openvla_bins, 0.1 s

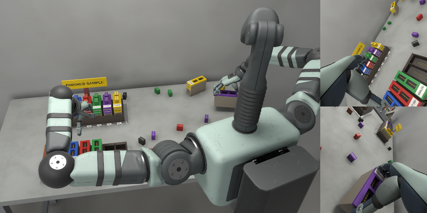R 309 -55 1499, 1 76 64, -99 -6 8, 81, tips 14 -15 101, 18 94 101, 3 93 104, -11 93 100. L -274 58 1175, 1 76 65, -11 64 -76, 81, tips 13 27 93, 18 -105 93, 4 -106 95, -11 -106 91. Base. Camera 1873, 0 -77 -64

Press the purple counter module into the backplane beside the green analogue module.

128 128 128 128 128 128 255 128 128 128 128 128 128 128 128 128 128 128 128 128 128 128 128 128 128 255 128 128 128 128 128 128 128 128 128 128 128 128 128 128 128
